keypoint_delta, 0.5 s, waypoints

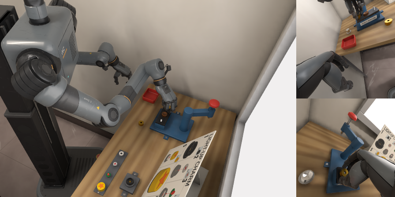R 154 856 794, 1 100 0, 61 0 -79, 23, tips 17 27 124, 25 67 124, 6 66 125, -13 41 66. L -90 888 994, -10 99 -1, -99 -10 -7, 40, tips 17 -18 123, 26 -75 124, 6 -75 125, -13 -40 67. Base. Camera 932, 5 71 70, 100 -6 0

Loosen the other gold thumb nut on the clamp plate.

R501500499502500470494500530t502520494i499489498m500490496r500500498 L500500500495499500504500500t500500500i500500500r500500499 B500500500
